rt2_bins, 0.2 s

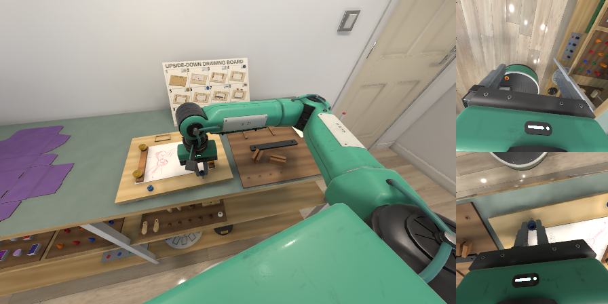R 455 -73 61, 0 0 -100, 19 98 0, 18. L 200 603 44, 0 -1 -100, 98 -19 0, 110. Base. Head -23 46. Camera 127 -30 486, 64 -28 -72, -39 -92 0

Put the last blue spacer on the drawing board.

0 128 127 124 128 128 128 255 128 128 128 128 128 128 0 128 128 128 128 128
